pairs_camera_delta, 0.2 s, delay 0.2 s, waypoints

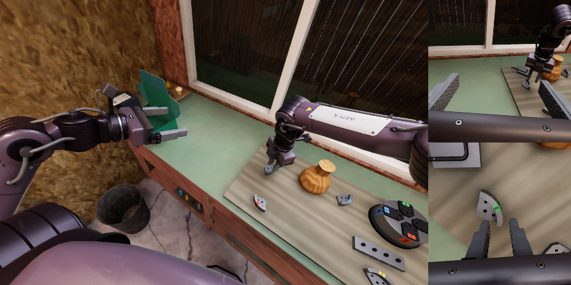R 240 94 676, 0 68 73, 28 71 -65, 26. L -117 -61 465, 78 -19 60, 58 58 -58, 110. Base. Camera 639, 0 -68 -74

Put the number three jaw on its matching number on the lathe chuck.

R: position x=+0 y=+6 z=+7 rotation rx=+0.2 ry=+0.0 rz=-0.1 | L: position x=+1 y=+0 z=-1 rotation rx=+0.1 ry=+0.0 rz=+0.0 | base forward=+0 left=+0 turn_left=+0.0
